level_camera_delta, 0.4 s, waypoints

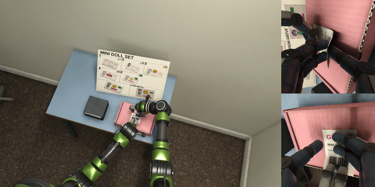R 73 1583 535, -33 94 10, 90 34 -27, 15, tips 0 -17 145, 12 15 146, -12 15 147. L 67 1589 477, 23 67 71, -21 74 -64, 0, tips 0 6 145, 12 -7 146, -12 -6 147. Base. Camera 2477, 6 92 38, 100 -6 0

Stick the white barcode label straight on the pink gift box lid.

R499515500500501500501t500500500i500500500m500500500 L499501500501500499500t500493497i500507497m500508496 B500500500
